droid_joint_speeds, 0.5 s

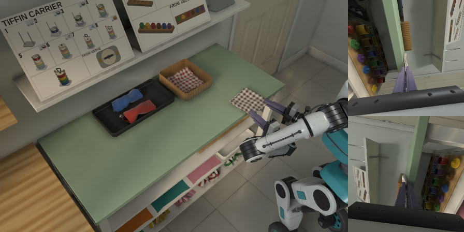R joints 22 4 -80 86 -71 -49 5, 465 168 785, 88 48 -1, -1 0 -100, 5. L joints 23 57 -95 118 -67 -92 28, 418 285 785, 98 18 0, 0 0 100, 4. Torso joints 291. Base. Camera -444 1046 1942, 63 -24 -74, -35 -94 0

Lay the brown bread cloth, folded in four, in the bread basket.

[0.02, -0.01, 0.06, 0.12, 0.23, 0.00, -0.24, 1.00, 0.05, 0.10, 0.05, 0.17, 0.13, 0.07, -0.07, 0.99, 0.000, 0.000, 0.000, 0.000]
